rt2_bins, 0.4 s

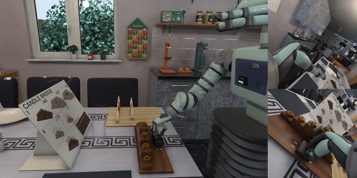R 487 -2 58, 9 0 -100, 100 1 9, 7, tips 12 29 104, 21 48 106, 5 49 105. L 457 357 504, 85 -51 -15, -52 -85 -4, 81, tips 13 10 103, 18 -89 104, 3 -89 105. Base. Camera 637 672 464, -5 -96 -26, -100 5 2

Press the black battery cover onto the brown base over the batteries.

0 128 128 127 127 128 115 255 129 128 128 128 128 128 128 128 128 128 128 128 128 128 128 0 128 128 128 128 128 128 128 128 128 128 128 128
